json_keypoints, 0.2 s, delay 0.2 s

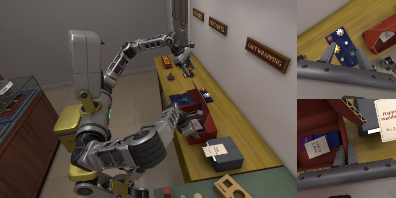R 505 -89 65, 50 1 -86, 1 -100 -1, 9. L 567 235 235, 43 -17 -88, -65 -74 -18, 56. Base. Camera 321 -629 728, -2 80 -60, 99 -9 -14
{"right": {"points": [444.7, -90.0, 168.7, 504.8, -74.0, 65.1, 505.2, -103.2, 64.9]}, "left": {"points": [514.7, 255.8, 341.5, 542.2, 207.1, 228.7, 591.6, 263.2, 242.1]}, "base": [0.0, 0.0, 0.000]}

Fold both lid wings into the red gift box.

{"right": {"points": [444.7, -89.9, 168.7, 504.6, -61.5, 65.1, 505.2, -115.7, 64.8]}, "left": {"points": [509.9, 247.2, 340.0, 545.4, 206.6, 229.4, 580.4, 246.4, 239.2]}}
